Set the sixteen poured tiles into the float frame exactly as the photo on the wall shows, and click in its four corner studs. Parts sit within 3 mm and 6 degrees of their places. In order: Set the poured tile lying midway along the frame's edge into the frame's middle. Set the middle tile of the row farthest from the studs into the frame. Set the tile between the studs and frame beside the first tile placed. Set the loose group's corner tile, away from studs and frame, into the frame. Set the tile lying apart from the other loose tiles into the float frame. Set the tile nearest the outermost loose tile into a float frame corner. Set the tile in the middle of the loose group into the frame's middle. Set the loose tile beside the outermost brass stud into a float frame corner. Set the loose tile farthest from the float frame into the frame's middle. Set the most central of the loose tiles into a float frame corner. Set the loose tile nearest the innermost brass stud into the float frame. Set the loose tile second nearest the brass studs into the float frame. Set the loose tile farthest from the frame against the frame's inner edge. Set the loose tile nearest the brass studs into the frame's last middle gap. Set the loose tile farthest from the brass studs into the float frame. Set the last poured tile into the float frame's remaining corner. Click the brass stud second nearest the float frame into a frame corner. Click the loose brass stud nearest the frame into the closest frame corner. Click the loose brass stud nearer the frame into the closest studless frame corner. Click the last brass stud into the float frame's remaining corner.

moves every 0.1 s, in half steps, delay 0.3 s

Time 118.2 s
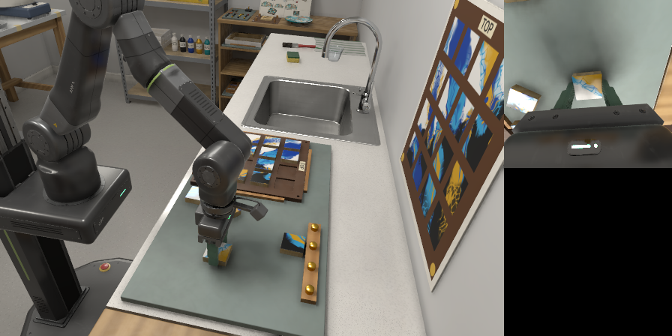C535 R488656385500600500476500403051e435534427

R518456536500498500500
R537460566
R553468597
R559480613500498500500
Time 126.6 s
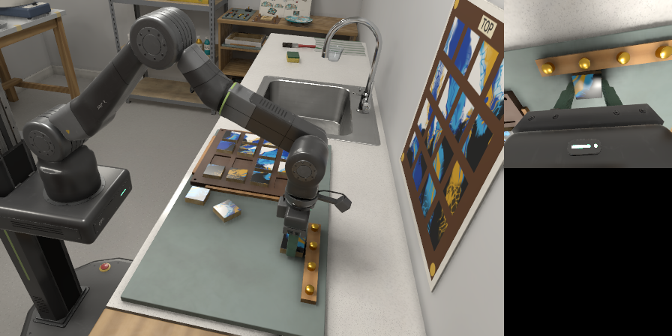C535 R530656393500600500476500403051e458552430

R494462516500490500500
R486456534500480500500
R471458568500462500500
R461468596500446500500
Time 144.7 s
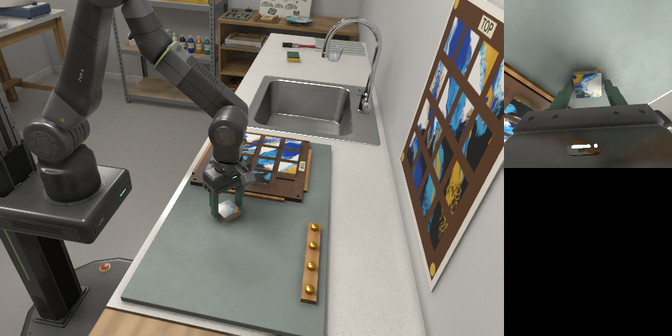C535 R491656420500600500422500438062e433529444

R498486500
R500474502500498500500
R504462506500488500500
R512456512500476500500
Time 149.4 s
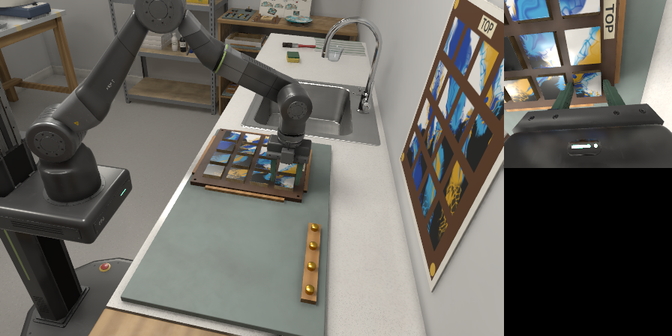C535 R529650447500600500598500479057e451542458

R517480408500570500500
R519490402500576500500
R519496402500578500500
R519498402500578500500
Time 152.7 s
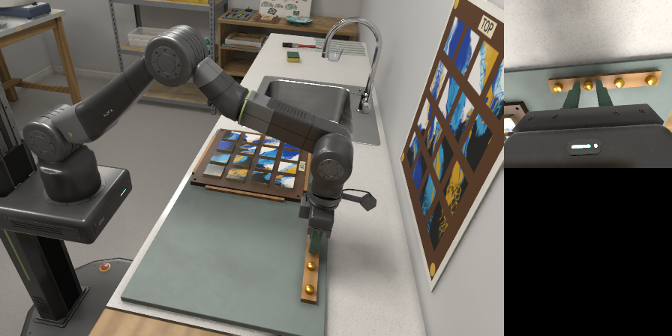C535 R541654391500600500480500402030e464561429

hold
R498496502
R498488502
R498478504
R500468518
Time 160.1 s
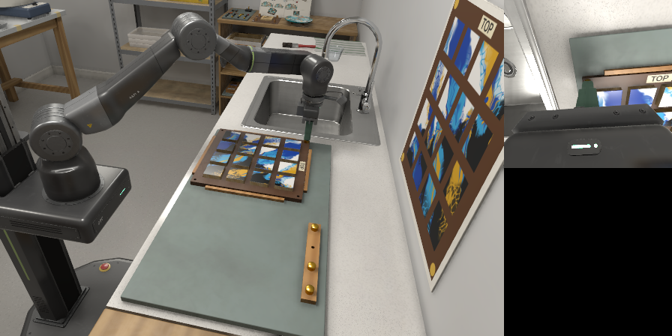C535 R552651506501600501481501402000e465567488

R496500498498500504523
R496494498
hold
hold
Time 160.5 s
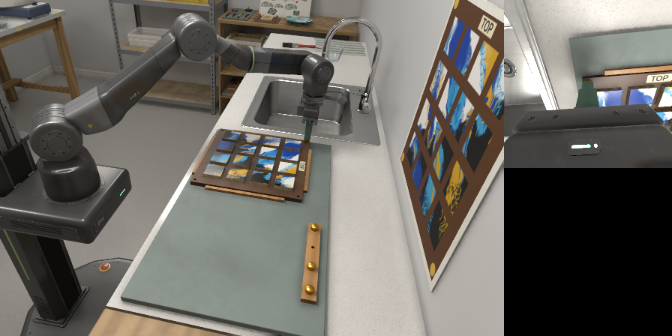C535 R552651506500600500481500402000e464568488

hold
hold
hold
R498508498
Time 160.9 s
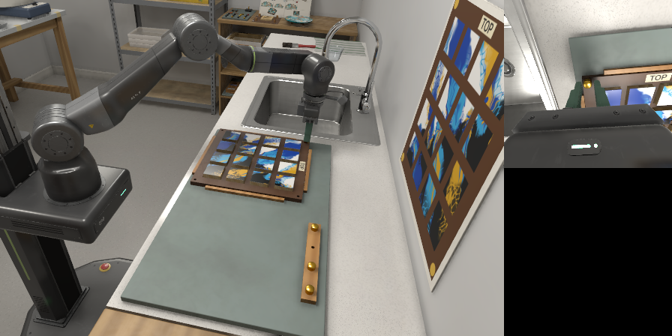C535 R552651506499600500481500402023e464567488

R498516498500500498497
R498514498
hold
hold
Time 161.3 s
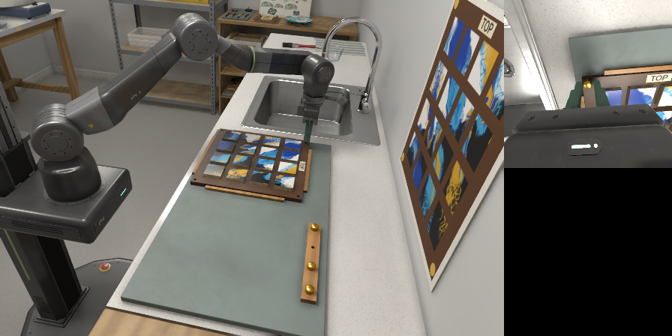C535 R552653506500600500481500402023e464567488

R498498500500500500497
hold
hold
R498496498
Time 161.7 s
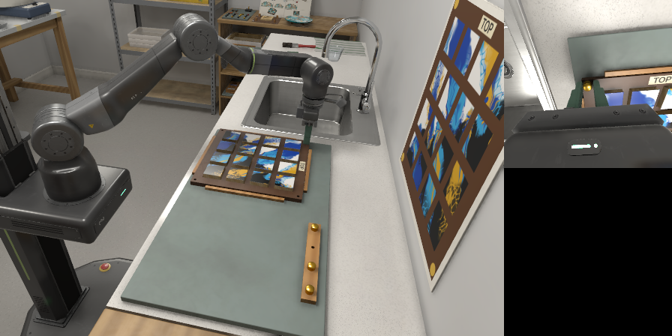C535 R552653506500600500481500402017e465568488

R498494498
R498490498
R498488498
hold
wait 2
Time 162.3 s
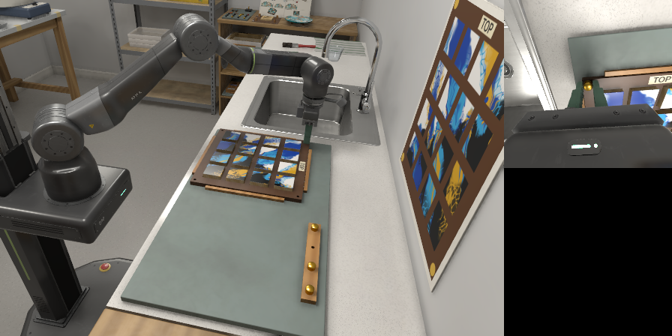C535 R552653506500600500481500402018e464567488

hold
R496496498500500500512
R496494498
hold
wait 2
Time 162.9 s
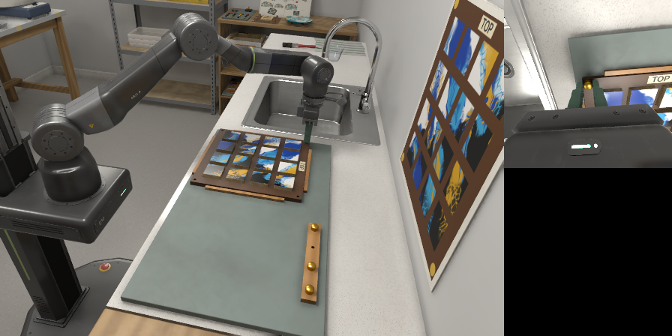C535 R552652506500600500481500402018e464567488

R498500500
R498494500
R498482498
R498472488
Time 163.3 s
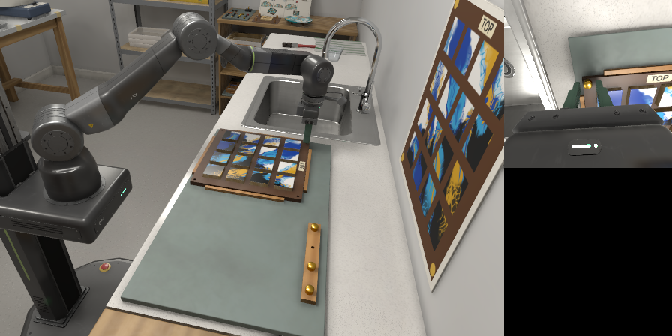C535 R552652506500600500481500402030e464567488

R496468474
R493472444
R491478408
R489484382
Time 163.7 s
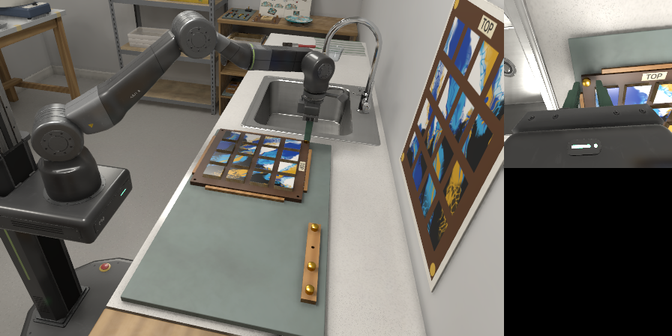C535 R551646503500600500481500402030e463565486

R490490374
R488496374
R487498376
R488498374500500500500
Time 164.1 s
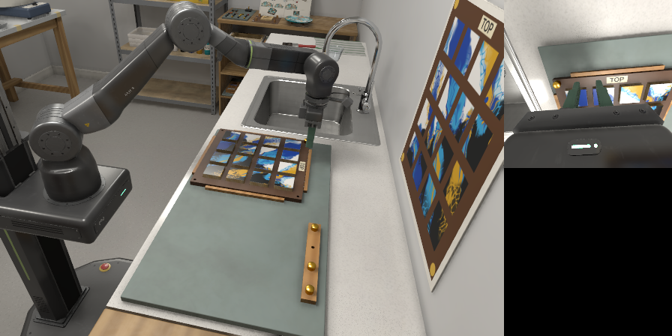C535 R550644480500600500481500402030e461557474

R490498374
R490498374
R490498374
R488500374
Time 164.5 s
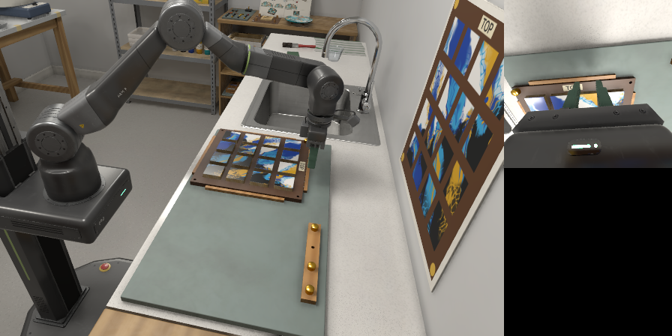C535 R548644452500600500481500402030e461553460

R488502374
R489506382
R491510396
R493512420
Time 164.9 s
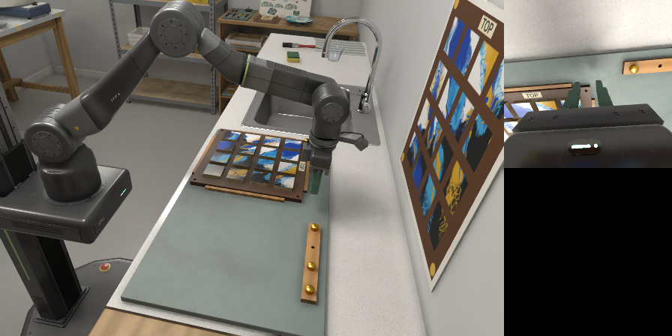C535 R546644424500600500481500402030e461553446

R495512448
R496510472
hold
R498498500
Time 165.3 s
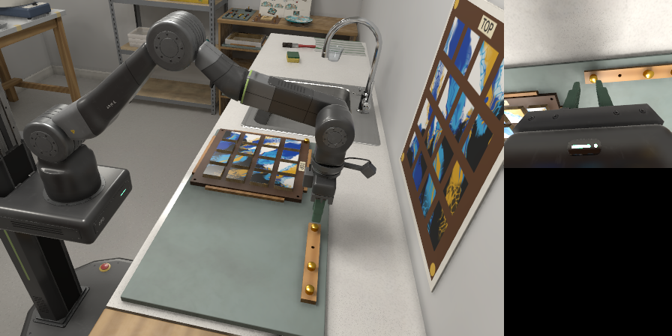C535 R544647406500600500481500402030e463556437

R498496502500500500500
hold
hold
hold
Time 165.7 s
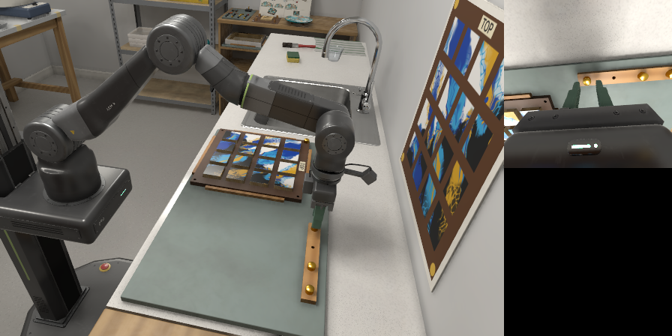C535 R544647405500600500481500402030e463557436

hold
R498500502
R498500504
hold
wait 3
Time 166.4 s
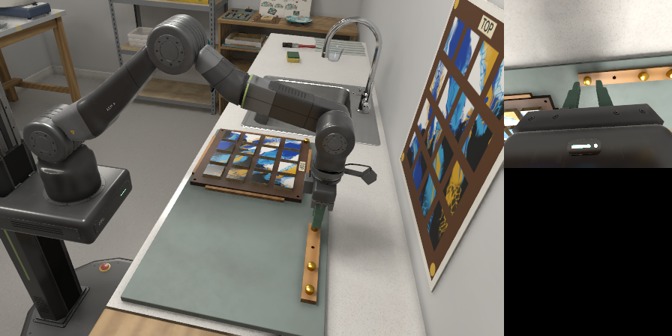C535 R544647405500600500481500402030e463557437

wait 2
R498512500
R498526500
R498530502
R496522502500500500478
R496512500
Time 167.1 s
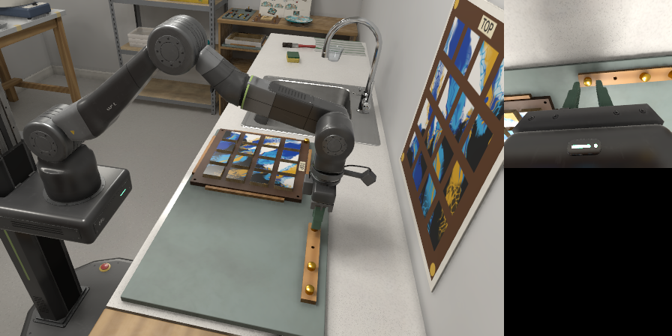C535 R544650405500600500481500402030e464558436

R498502500
hold
R498496502
R498488500
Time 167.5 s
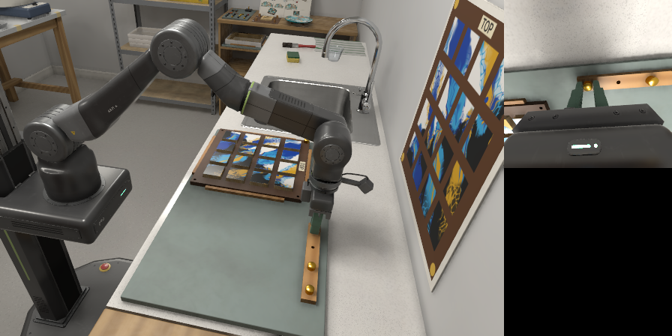C535 R544654405500600500481500402016e465559436

R498476502
R496464516
R490458538
R481466572
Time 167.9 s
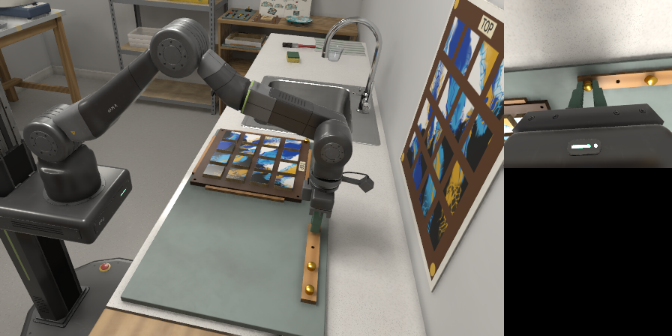C535 R544651405500600500481500402016e464558436

R475478600
R475494604
R479506592
R485514564
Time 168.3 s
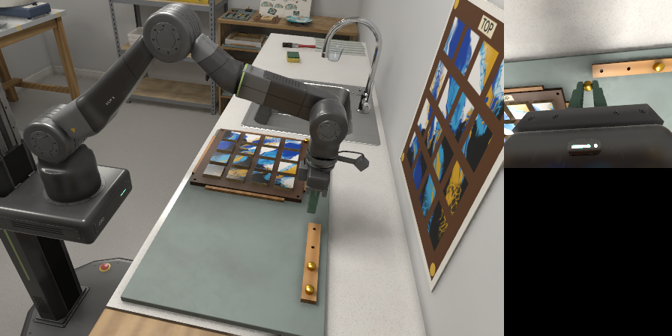C535 R541645420500600500481500402016e459550444

R490516538
R494510516
R496502504
hold
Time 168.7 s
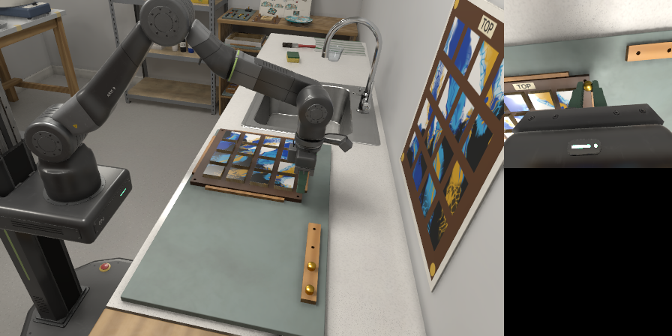C535 R538647435500600500481500402016e456547452

hold
R498498500
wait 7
R498512498
R496524498
R496522498
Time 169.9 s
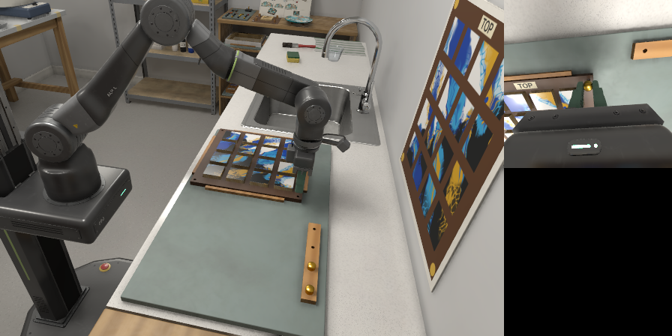C535 R537648435500600500481500402016e456547452

R498510500
R498504500
R498504500
R498504500
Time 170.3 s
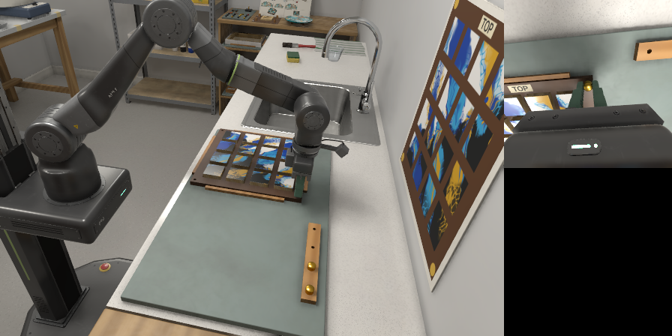C535 R537652435500600500481500402016e458549452

R498504500
hold
hold
R498500500500500500511
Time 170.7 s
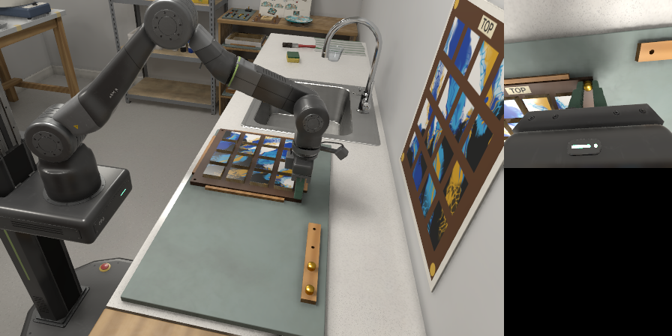C535 R537653435500600500481500402016e458549452

hold
hold
hold
R498488500
R498470500
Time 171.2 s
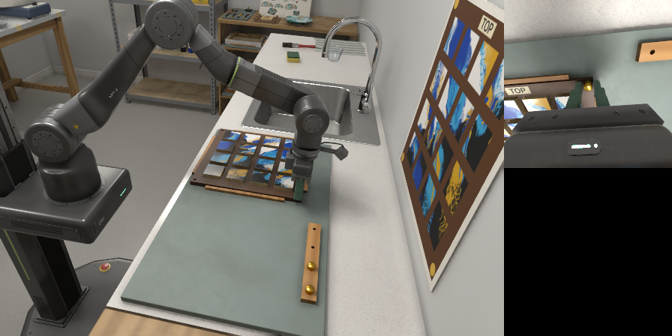C535 R537653435500600500481500402027e458549452

R498468500500500500473
hold
hold
hold
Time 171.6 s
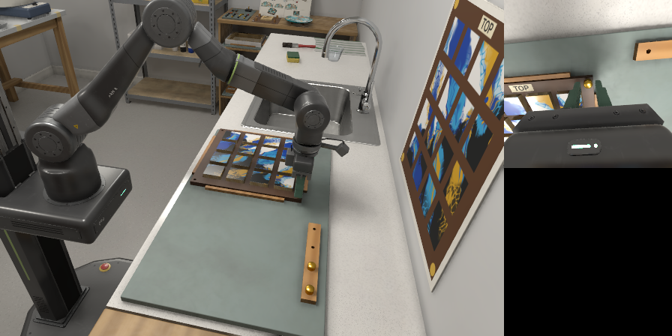C535 R537649435500600500481500402027e457548452

hold
hold
R498502500
R498510500
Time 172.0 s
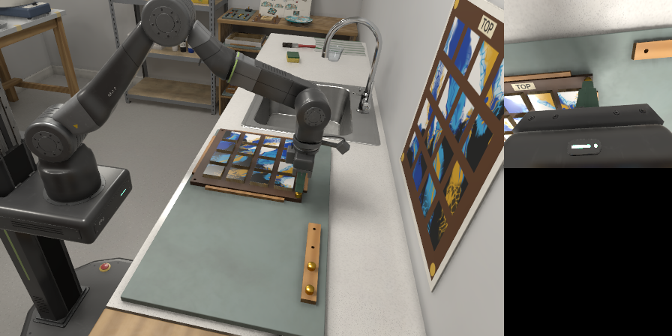C535 R537649435500600500481500402000e457548452

R498520500
R498524500
R498528500
R498538500
R498544500
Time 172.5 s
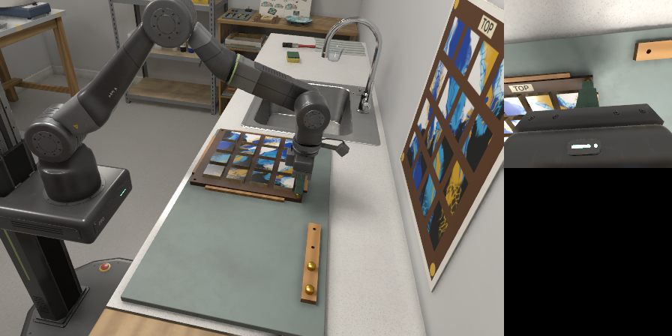C535 R537651435500600500481500402000e457549452

R498546500
hold
hold
R498520500
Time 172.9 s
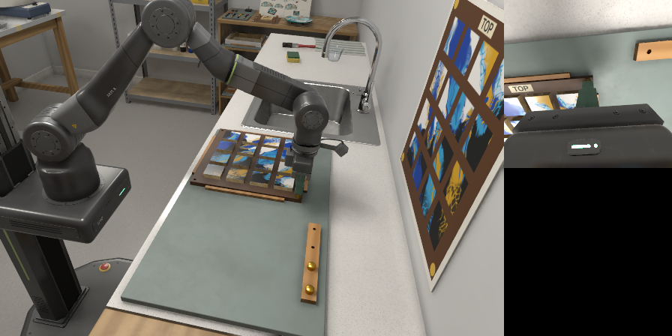C535 R537651435501600500481500402000e458549452

R498498500500500502523
R498494500
hold
hold
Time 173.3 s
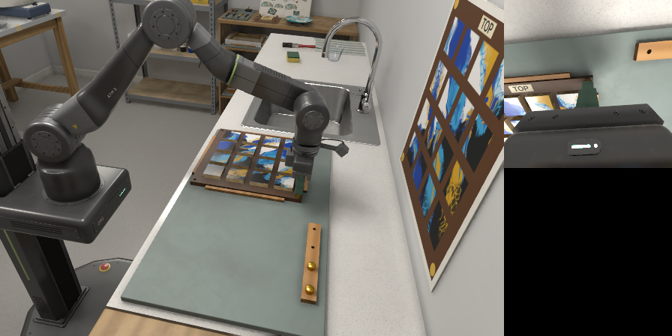C535 R537651435500600500481500402000e457549452

hold
hold
hold
R498508498
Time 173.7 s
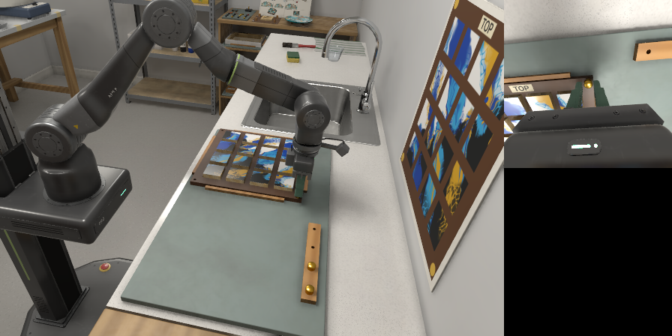C535 R537650435500600500481500402023e457548452

R498518498500500500497
R498514500
hold
R498498500500500500497
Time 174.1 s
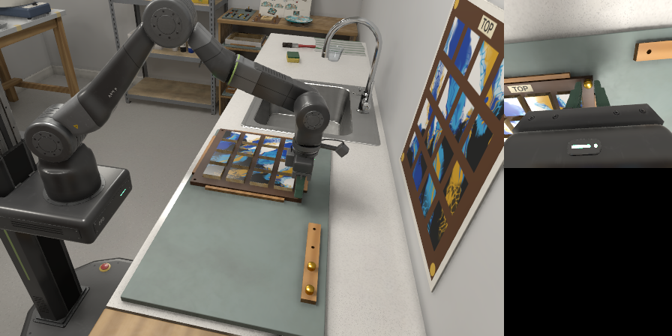C535 R537653435500600500481500402023e458549452

hold
hold
hold
R498496500
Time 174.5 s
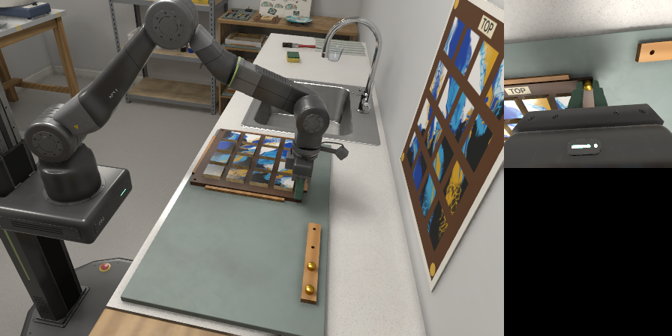C535 R537653435500600500481500402018e458549452

R498494500
R498492500
R498490500
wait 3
R498496500500500498512
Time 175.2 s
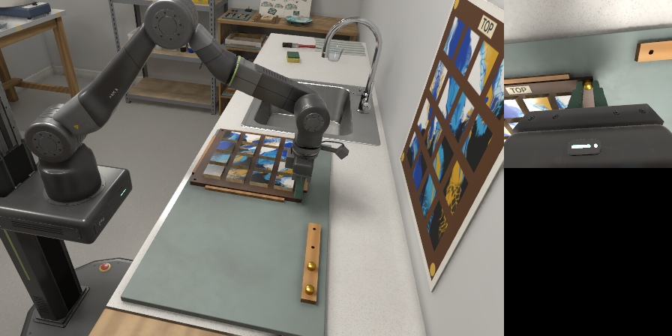C535 R537652435500600500481500402018e458549452

hold
R498494500
hold
hold
R498490500
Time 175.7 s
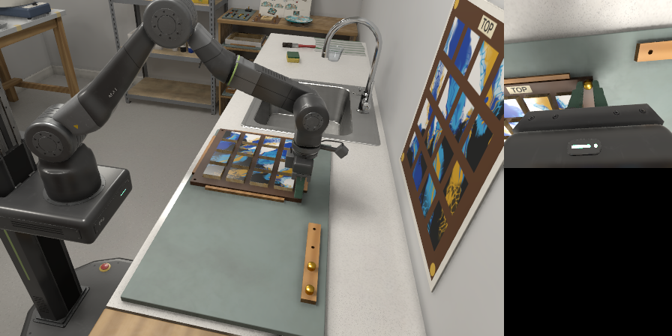C535 R538652435501600500481500402026e457548452

R498476496
R498470482
R498472462
R499476428
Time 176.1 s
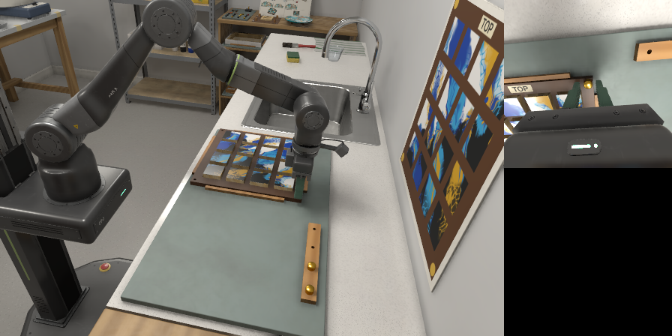C535 R538650435500600500481500402030e456548452

R499482396
R501490378
R500496374
R500500374
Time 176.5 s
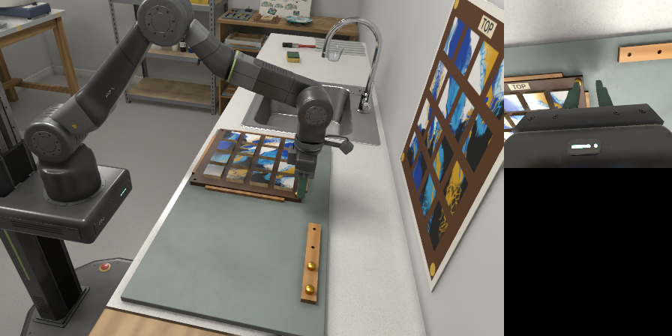C535 R538644420500600500481500402030e456548444

R499502378
R501508390
R501514406
R499514434
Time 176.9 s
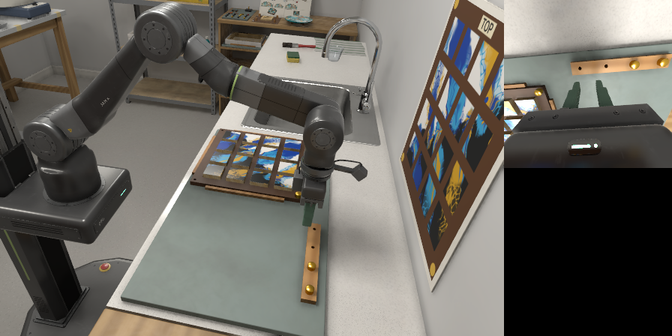C535 R538644395500600500481500402030e459554430

R498510462
R498504484500500500500
hold
hold
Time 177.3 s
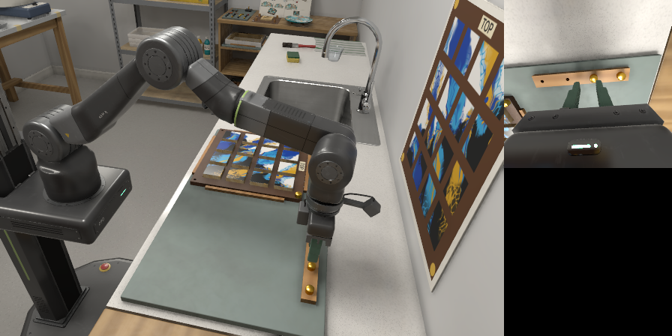C535 R539647377500600500481500402030e462561422

hold
hold
hold
hold
